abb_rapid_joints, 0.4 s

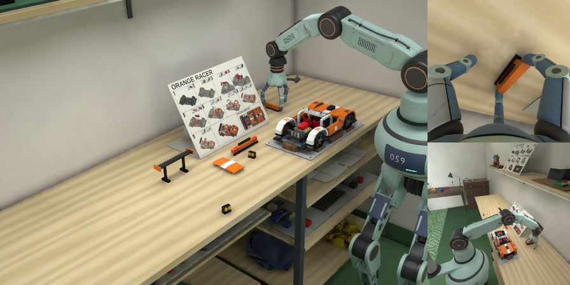R joints 96 68 58 10 56 -96, -106 -662 24, 0 0 -100, 100 -10 0, 91, tips 0 -51 146, 47 28 146, -47 28 147. Torso joints 261. Base. Camera 1649 601 928, -65 -61 -45, -67 74 -5
MoveAbsJ [95.8,67.6,57.6,10.1,56.0,-95.8], vmax, fine, tool0;
g_MoveTo 91.1;
Set_thumb [0.0,-50.9,146.1];
Set_index [47.3,28.2,146.4];
Set_middle [-46.8,28.0,146.6];
Set_torso [260.7];
Set_base [0.0,0.0,0.0];

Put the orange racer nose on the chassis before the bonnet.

MoveAbsJ [96.1,64.9,58.2,9.8,58.2,-95.7], vmax, fine, tool0;
g_MoveTo 76.1;
Set_thumb [0.0,-51.1,146.1];
Set_index [38.3,25.4,146.4];
Set_middle [-37.7,25.0,145.5];
